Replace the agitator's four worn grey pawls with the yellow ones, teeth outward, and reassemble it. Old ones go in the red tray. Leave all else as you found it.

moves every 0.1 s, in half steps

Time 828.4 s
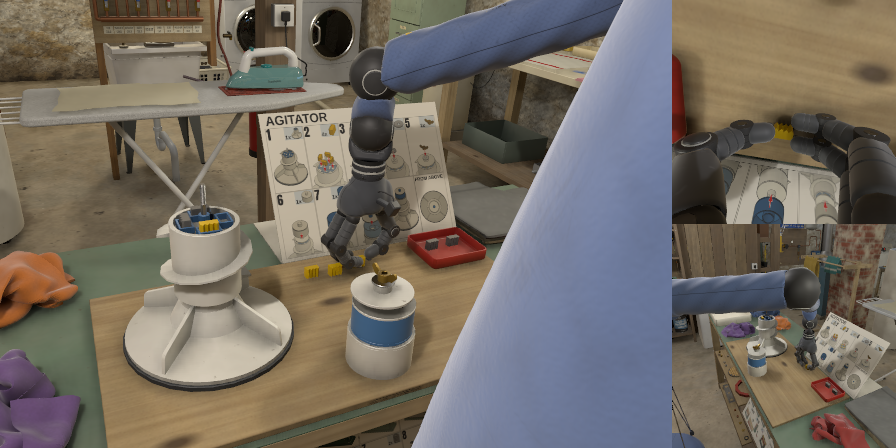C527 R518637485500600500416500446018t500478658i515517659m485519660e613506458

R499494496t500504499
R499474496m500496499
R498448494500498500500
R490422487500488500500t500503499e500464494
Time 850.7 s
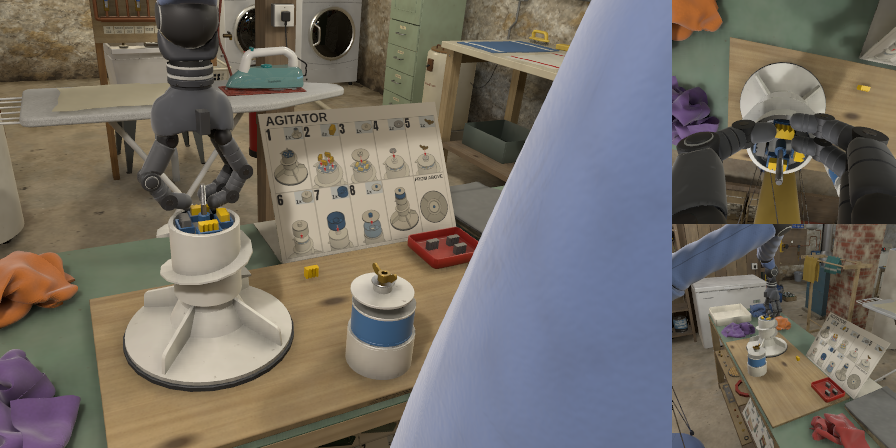C527 R453590437500600499585500552016t500479659i515516659m485520661e555460442

hold
Rt500501499m500496498
Rt500501500m500499500
Rt500499500i500501500m500501500
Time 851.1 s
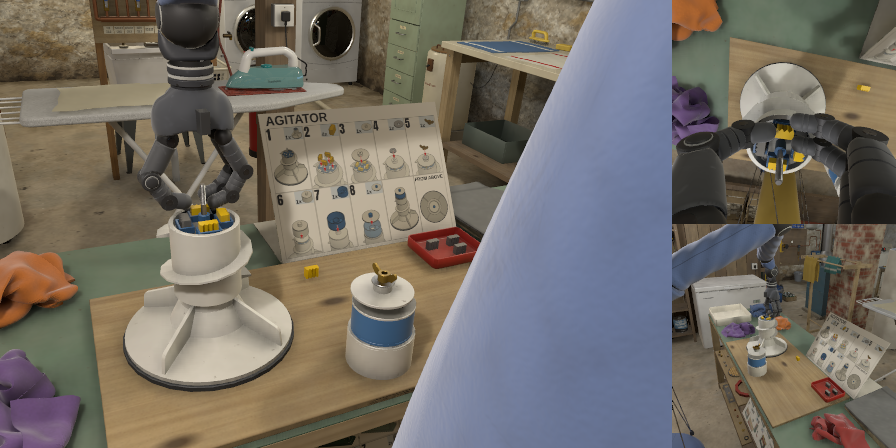C527 R453590437500600499585500552016t500479659i515516659m485520660e555460442

Rt500497500i500503500m500503500
Rt500496500i500505500m500505500
Rt500496500i500506501m500503500
hold
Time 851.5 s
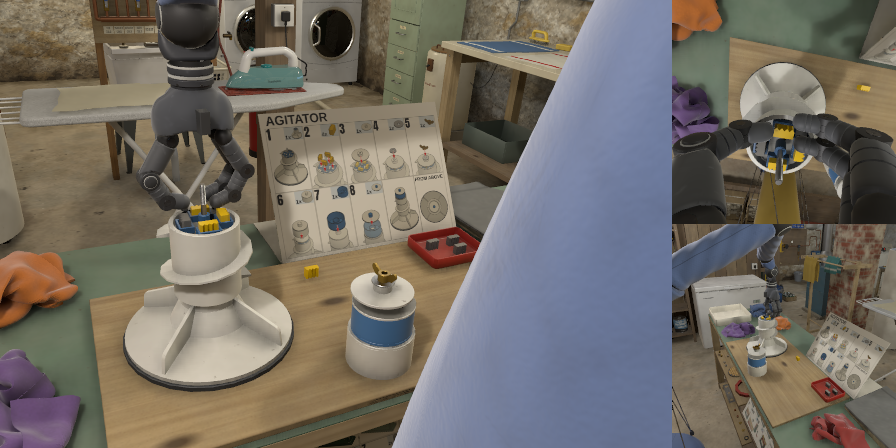C527 R453590437500600499585500552024t500476659i515520659m485524661e555460442

Ri500503501
R499488496
R499466496
R499444496500504500500
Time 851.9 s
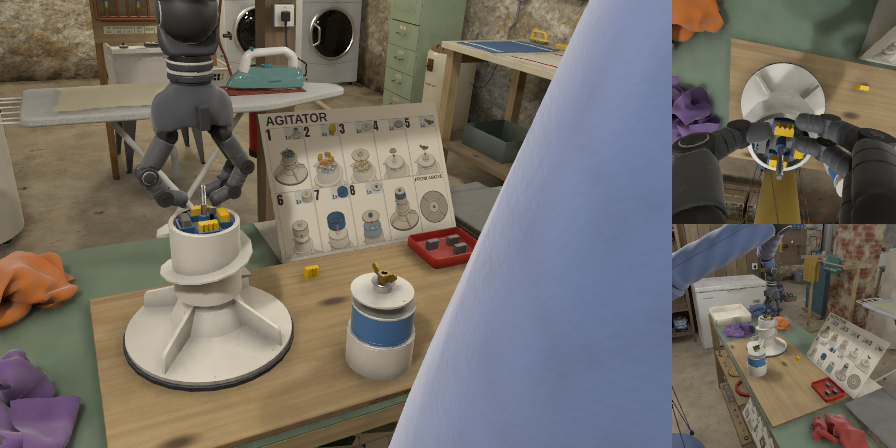C527 R453588437500600499585500552026t500474659i515523660m485524661e556458441

R499430496500508500500
R499432492500520500500
R497454486500548500500
R493474483500572500500e494508502
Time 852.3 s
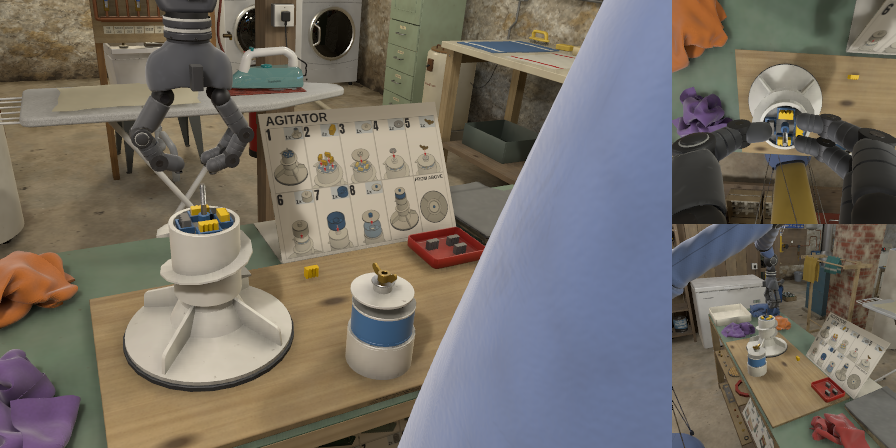C527 R453574436499600500594501535026t500474659i515523660m485524661e559454439

R493488481499586498500e490516506
R491492478499590498500e491522510
R491496478500592500500e492524512
R493498477500590500500e490526513
